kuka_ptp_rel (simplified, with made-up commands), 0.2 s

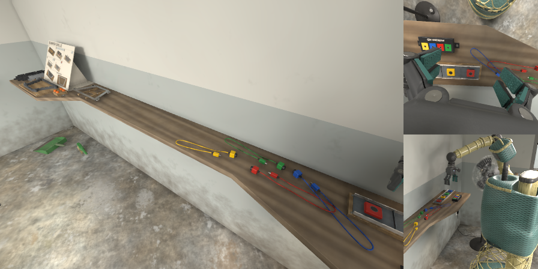R joints 150 30 50 119 -45 -69 61, 562 -70 210, 0 0 -100, 0 100 0, 112. Torso joints 449. Head 49 36. Camera 108 66 512, 53 61 -59, 76 -65 0

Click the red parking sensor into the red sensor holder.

PTP_REL {A1 0.02, A2 0.06, A3 -0.02, A4 0.03, A5 -0.01, A6 0.00, A7 -0.01}
